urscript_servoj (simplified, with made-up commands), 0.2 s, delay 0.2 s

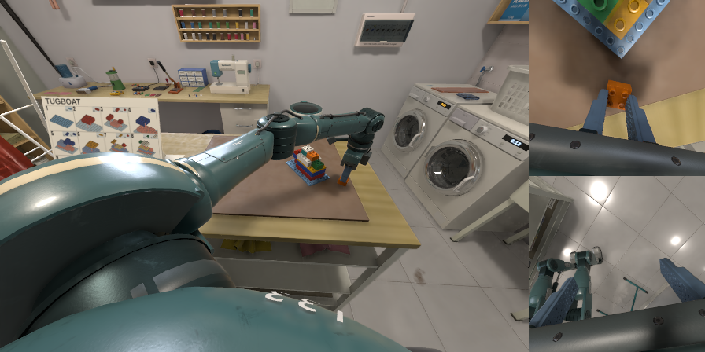R joints 29 104 -10 120 -69 101 -153, 302 -413 229, 0 0 -100, 0 -100 0, 110. L joints 84 15 -87 37 86 -87 122, 634 190 41, -1 1 -100, 99 16 -1, 25. Torso joints 406. Base. Head 45 41. Camera 89 59 462, 53 53 -66, 71 -71 0
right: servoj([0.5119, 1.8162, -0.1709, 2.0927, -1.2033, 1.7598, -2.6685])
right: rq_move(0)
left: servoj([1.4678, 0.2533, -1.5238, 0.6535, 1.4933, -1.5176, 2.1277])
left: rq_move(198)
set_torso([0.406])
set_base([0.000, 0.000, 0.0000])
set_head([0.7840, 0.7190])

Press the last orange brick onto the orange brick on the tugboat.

right: servoj([0.5125, 1.8159, -0.1709, 2.0939, -1.2034, 1.7600, -2.6674])
left: servoj([1.5891, 0.3026, -1.5295, 0.7218, 1.5456, -1.6243, 1.9984])
left: rq_move(255)
